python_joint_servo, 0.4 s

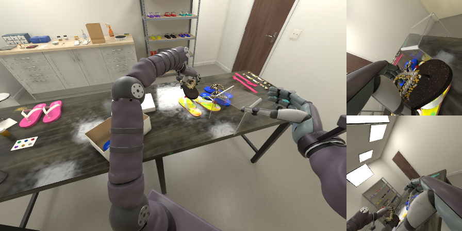R joints 12 -38 31 130 72 11 6, 430 -42 448, 49 86 -17, 87 -48 8, 114, tips 15 -24 137, 21 109 141, 4 109 141, -13 110 136, -28 111 118. L joints 10 32 14 64 -1 46 -63, 763 300 227, 30 12 -94, -64 76 -11, 75, tips 15 8 142, 21 -80 140, 4 -84 141, -13 -95 136, -27 -83 121. Torso joints 525. Camera 45 39 674, 64 34 -69, 47 -88 0
right.servo_j([0.202, -0.662, 0.535, 2.272, 1.265, 0.191, 0.106])
right.gripper.move(0.114)
right.move_thumb(0.015, -0.024, 0.137)
right.move_index(0.021, 0.109, 0.141)
right.move_middle(0.004, 0.109, 0.141)
right.move_ring(-0.013, 0.110, 0.136)
right.move_little(-0.028, 0.111, 0.118)
left.servo_j([0.167, 0.564, 0.237, 1.109, -0.021, 0.799, -1.096])
left.gripper.move(0.075)
left.move_thumb(0.015, 0.008, 0.142)
left.move_index(0.021, -0.080, 0.140)
left.move_middle(0.004, -0.084, 0.141)
left.move_ring(-0.013, -0.095, 0.136)
left.move_little(-0.027, -0.083, 0.121)
torso.move(0.525)

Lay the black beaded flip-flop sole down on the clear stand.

left.servo_j([-0.066, 0.594, 0.181, 1.079, -0.145, 0.794, -0.861])
left.gripper.move(0.058)
left.move_thumb(0.015, -0.002, 0.141)
left.move_index(0.021, -0.075, 0.140)
left.move_middle(0.004, -0.077, 0.140)
left.move_ring(-0.013, -0.091, 0.136)
left.move_little(-0.027, -0.080, 0.121)
